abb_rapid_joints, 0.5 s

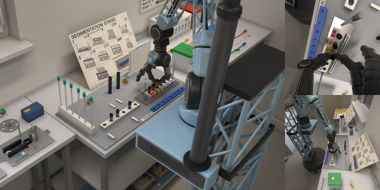R joints 51 37 19 124 -30 23 -26, 488 -303 869, -1 0 -100, 95 31 0, 9, tips 0 -17 175, 30 95 177, 0 15 177, -30 95 177. Torso joints 543. Camera -419 969 1952, 49 -63 -60, -76 -65 6
MoveAbsJ [51.5,37.2,19.0,124.1,-29.7,23.4,-26.4], vmax, fine, tool0;
g_MoveTo 9.1;
Set_thumb [0.0,-17.5,174.8];
Set_index [30.3,94.6,176.5];
Set_middle [0.0,15.0,177.2];
Set_ring [-30.3,94.6,176.5];
Set_torso [542.6];

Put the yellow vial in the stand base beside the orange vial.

MoveAbsJ [50.8,38.1,18.1,124.1,-30.3,22.4,-25.8], vmax, fine, tool0;
g_MoveTo 0.0;
Set_thumb [0.0,-8.5,171.8];
Set_index [30.3,94.3,176.7];
Set_middle [0.0,-0.6,171.1];
Set_ring [-30.3,94.3,176.7];
